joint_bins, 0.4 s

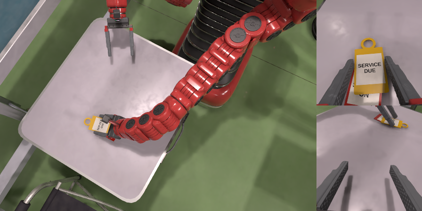R joints 78 5 20 35 113 -33 145, 412 -321 671, 72 41 -56, 50 -87 0, 80. L joints -36 27 10 1 -131 22 -74, 706 -260 617, 16 -73 -67, -98 -21 0, 59. Torso joints 372. Camera 746 31 1612, -22 -11 -97, -47 88 0

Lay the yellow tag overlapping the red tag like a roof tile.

128 128 128 128 128 128 128 255 128 128 128 128 128 128 128 255 128
